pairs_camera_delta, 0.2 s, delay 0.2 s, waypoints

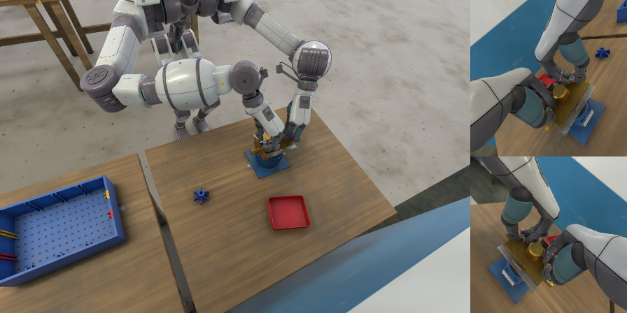R 106 -56 810, -9 51 85, 72 62 -30, 12, tips 22 41 154, 34 75 155, 9 73 155. L 199 -90 841, -10 52 85, 3 -85 52, 12, tips 21 -42 154, 34 -75 154, 9 -74 154. Base. Camera 823, 10 -51 -85

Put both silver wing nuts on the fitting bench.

R: position x=+0 y=+1 z=+0 rotation rx=-0.1 ry=+0.0 rz=+0.0 grip=-8 thumb thumb_x=+0 thumb_y=+4 thumb_z=-1 index index_x=+0 index_y=-3 index_z=-1 middle middle_x=+0 middle_y=-6 middle_z=-1 | L: position x=+0 y=+0 z=+0 grip=-6 thumb thumb_x=+0 thumb_y=+0 thumb_z=-1 index index_x=+0 index_y=+6 index_z=+0 middle middle_x=+0 middle_y=+6 middle_z=+0 | base forward=+0 left=+0 turn_left=+0.0
